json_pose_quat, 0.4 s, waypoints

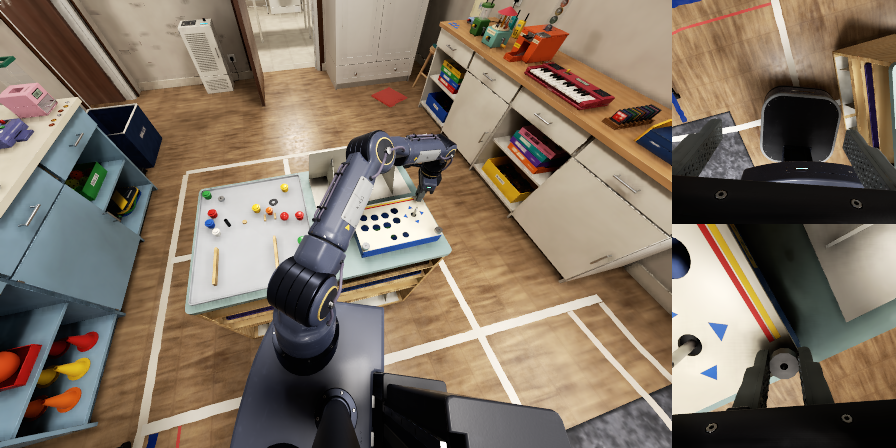R -277 -693 70, 0 0 -100, -5 -100 0, 24. L 424 131 377, 0 0 -100, 0 -100 0, 110. Base. Head -83 57. Camera -21 -72 754, 7 -55 -83, -99 -12 0
{"right": {"position": [-0.277, -0.693, 0.070], "rotation": [0.001, -1.000, 0.023, -0.001], "gripper": 0.024}, "left": {"position": [0.424, 0.131, 0.377], "rotation": [0.000, -1.000, 0.000, 0.001], "gripper": 0.110}, "base": [0.000, 0.000, 0.000], "head": [-1.451, 0.986]}

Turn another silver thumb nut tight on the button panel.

{"right": {"position": [-0.276, -0.693, 0.070], "rotation": [0.001, -0.894, 0.448, 0.000], "gripper": 0.000}, "head": [-1.449, 0.986]}
